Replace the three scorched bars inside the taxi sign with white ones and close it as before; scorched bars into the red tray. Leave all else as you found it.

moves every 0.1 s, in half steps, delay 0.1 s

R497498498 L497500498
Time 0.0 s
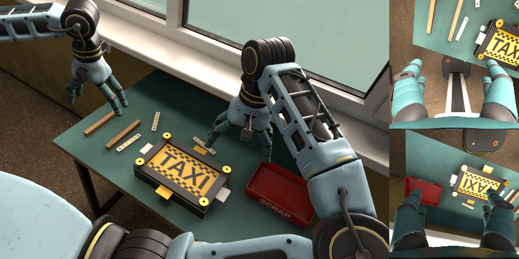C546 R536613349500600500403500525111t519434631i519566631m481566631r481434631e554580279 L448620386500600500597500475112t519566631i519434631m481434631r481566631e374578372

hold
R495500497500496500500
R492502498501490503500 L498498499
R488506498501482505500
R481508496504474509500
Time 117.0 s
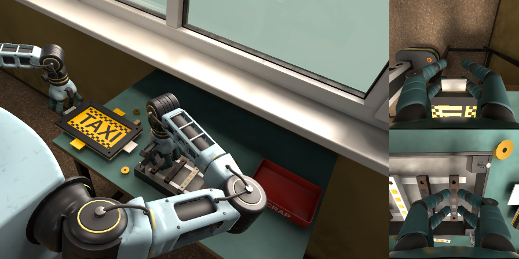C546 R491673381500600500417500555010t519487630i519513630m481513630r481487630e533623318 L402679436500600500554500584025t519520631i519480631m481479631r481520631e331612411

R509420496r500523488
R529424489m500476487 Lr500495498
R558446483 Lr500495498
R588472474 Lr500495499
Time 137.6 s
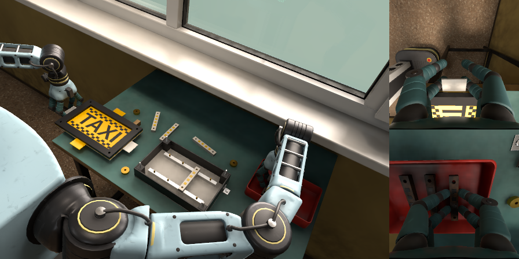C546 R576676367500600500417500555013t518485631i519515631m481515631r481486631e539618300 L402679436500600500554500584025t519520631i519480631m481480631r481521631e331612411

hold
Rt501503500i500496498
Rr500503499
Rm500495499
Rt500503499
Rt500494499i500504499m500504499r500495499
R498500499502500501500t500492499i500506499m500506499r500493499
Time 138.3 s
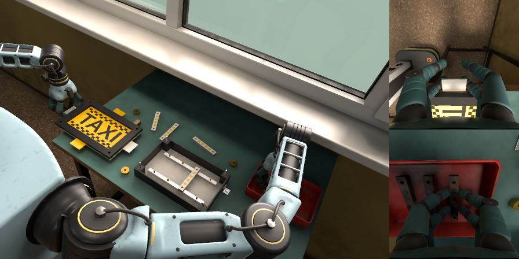C546 R576677367500600500417500555012t519486632i519515631m481515631r481486631e539618300 L402679436500600500554500584025t519520631i519480631m481480631r481521631e331612411

Rt500492499i500506499m500507499r500493499
Rt500496500i500505501m500505501r500495501
hold
Rr500499501
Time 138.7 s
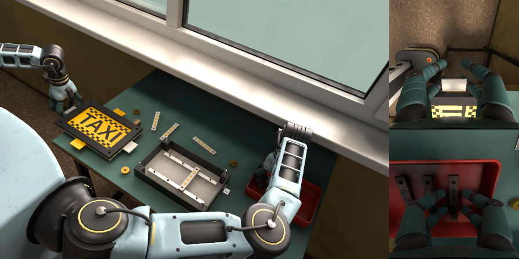C546 R576677367500600501417500555026t519478631i519520630m481521630r481479630e539619300 L402679436500600500554500584025t519520631i519480631m481479631r481521631e331612411

R499488497
R499462497
R498432499500498500500
R495410501500496500500
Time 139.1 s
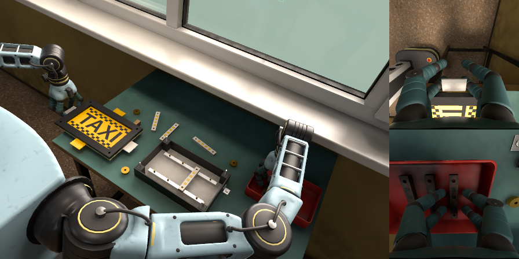C546 R576674367500600501417499555028t519477631i519522631m481522631r481478631e539618300 L402679436500600500554500584025t519520631i519480631m481479631r481521631e331612411

R482408511500486500500
R459430527500468500500
R435458546500446500500
R412482562500428500500
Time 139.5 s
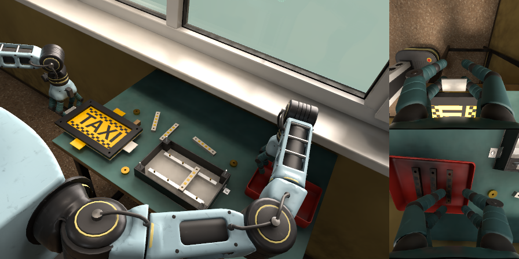C546 R572660370500600501410500545028t519477631i519522631m481522631r481478631e540613300 L402679436500600500554500584025t519520631i519480631m481479631r481521631e331612411

R399492572500418500500
R395498576500412500500 Lr500495498
R395498576500412500500e485496558
R393498575500412500500
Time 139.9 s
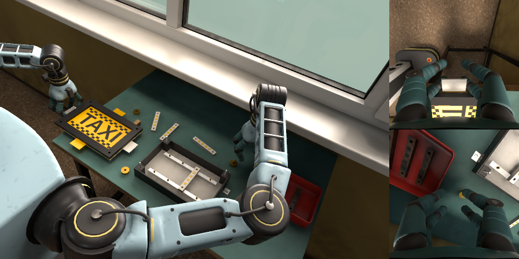C546 R555658383500600500400500496028t519477631i519522631m481522631r481478631e538613307 L402679436500600500554500584025t519520631i519480631m481479631r481520631e331612411

R393498575500412500500
R396498574500414500500 Lr500495499
R407506567502422501500
R427524551502440501500
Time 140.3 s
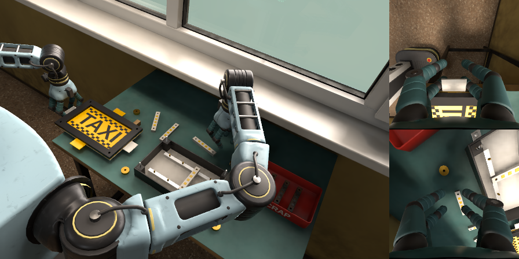C546 R536658397501600500416500446028t519477631i519522631m481522631r481478631e535613319 L402679436500600500554500584025t519520631i519480631m481479631r481520631e331612411

R452540532502460501500
R475550516
R491544504
R498530499
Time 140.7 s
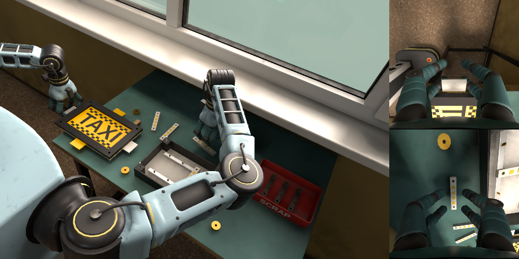C546 R528665403500600500431500428028t519477631i519522631m481522631r481478631e531615326 L402679436500600500554500584025t519520631i519480631m481479631r481520631e331612411

hold
R500506496
R499502497500500500500
R501500498
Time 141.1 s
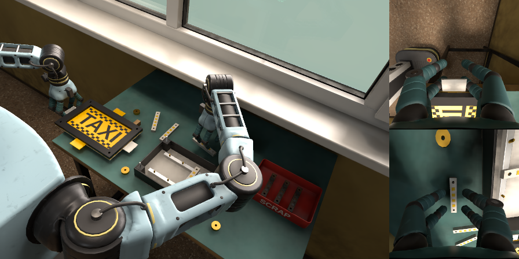C546 R528668403500600500431500428028t519477631i519522631m481522631r481478631e531617326 L402679436500600500554500584025t519520631i519480631m481479631r481520631e331612411

Lr500495499
hold
R499504497
R501518498
R501532498
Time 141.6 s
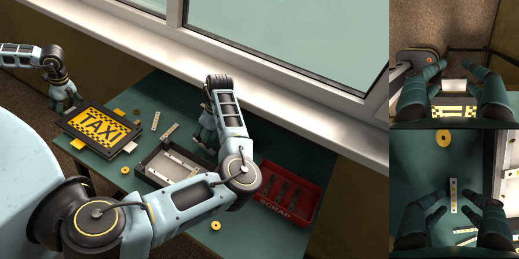C546 R528668403500600500431500428028t519477631i519522631m481522631r481478631e531617326 L402679436500600500554500584025t519520631i519480631m481479631r481521631e331612411

R501540498500498500500
R500538500 Lm500504499
R501534498 Lm500504500
R501526498
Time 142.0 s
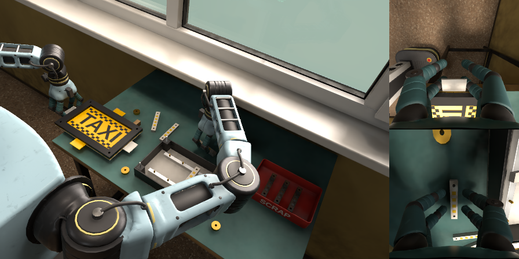C546 R528675403500600500431500427028t519477631i519522631m481522631r481478631e530619326 L402679436500600500554500584025t519520631i519480631m481479631r481521631e331612411

R499516497
hold
hold
Lm500504498
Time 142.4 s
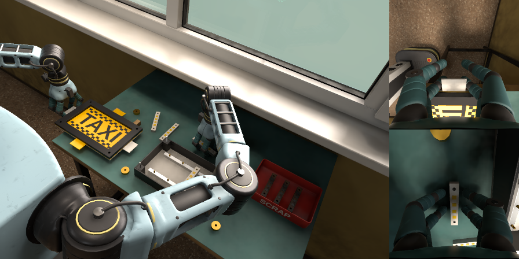C546 R529678403500600500431500427028t519477631i519522631m481522631r481478631e530621326 L402679436500600500554500584025t519520631i519480631m481479632r481521631e331612411

Lm500505498
Rt500504500i500495500m500495500r500505500
Lr500496499
Rt500504500i500495500m500495500r500505500
Rt500504500i500495500m500495500r500505500
Rt500504500
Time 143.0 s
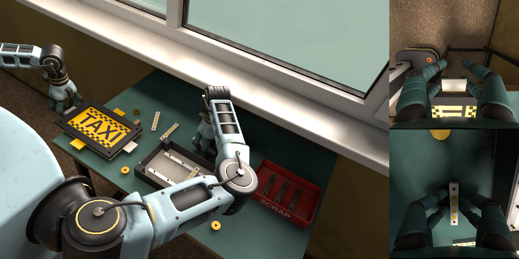C546 R528678403500600500431500427020t519481631i519518631m481518631r481482631e530621326 L402679436500600500554500584025t519520631i519480631m481479631r481521631e331612411

Rt500507498i500489496m500489496r500511496
Rt500517493i500474487m500474487r500526487
Rt500519490i500471483m500470483r500530483
R499488497t500517492i500474486m500473485r500528485
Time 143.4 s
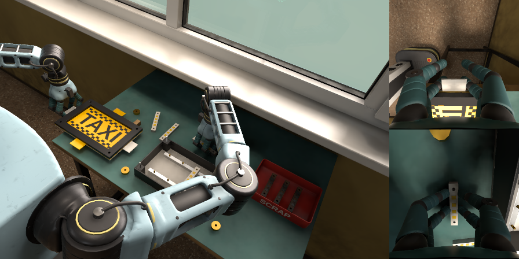C546 R529678403500600500431500427010t519486630i519513630m481513630r481486630e530621326 L402679436500600500554500584025t519520631i519480631m481479631r481521631e331612411

R499466497t500515493i500475486m500475486r500526486
R501438498m500474486
R499412497
R495404493500508500500
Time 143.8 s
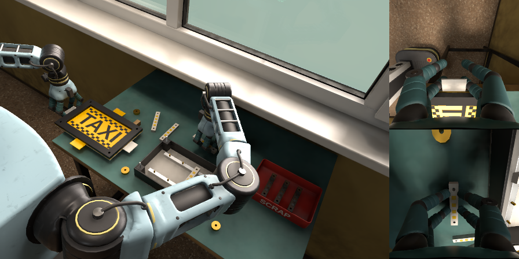C546 R528674403500600500431500427009t519487630i519512630m481513630r481487630e530619326 L402679436500600500554500584025t519520631i519480631m481479631r481521631e331612411

R481420477500526500500
R465446457499552502500
R444472433499582502500
R428490416499604502500
